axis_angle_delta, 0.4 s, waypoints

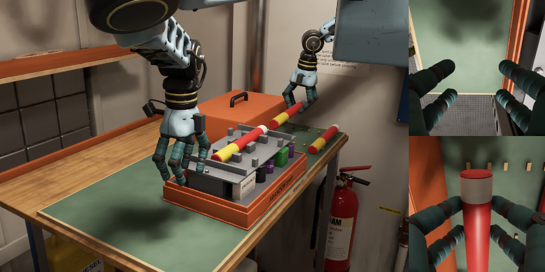R 370 -450 1011, 14 -1 -99, -99 0 -14, 23, tips 19 -20 130, 19 20 131, -19 20 131, -19 -20 130. L 346 219 1048, 0 0 -100, 1 -100 0, 44, tips 19 30 131, 19 -30 131, -19 -30 131, -19 30 131. Base. Camera -77 761 1382, 53 -77 -36, -83 -56 -1

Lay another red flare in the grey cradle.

right position: -2.1 10.5 5.9; rotation: 0.92 0.39 -0.04 0.6; gripper: 0.9; thumb: 0.0 1.8 -0.7; index: 0.0 -2.9 -1.4; middle: 0.0 -2.9 -1.5; ring: 0.0 3.0 -1.4
left position: 0.0 0.0 0.0; thumb: 0.0 0.0 0.0; index: 0.0 0.0 0.0; middle: 0.0 0.0 0.0; ring: 0.0 0.0 0.0
base: 0.0 0.0 0.0
